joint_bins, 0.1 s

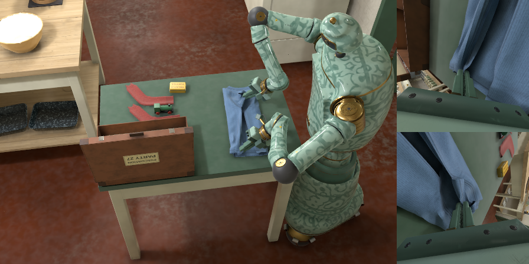R joints 120 9 -139 135 -164 103 33, 430 -154 49, 64 -27 -72, 68 -23 69, 4. L joints 84 39 -106 133 57 -113 53, 460 149 27, 67 7 -74, -73 -7 -68, 2. Torso joints 254. Base. Camera 613 1314 1542, 2 -64 -77, -100 -1 -2

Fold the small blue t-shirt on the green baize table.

127 123 125 127 128 130 135 15 126 128 127 129 125 126 130 0 128 128 128 128
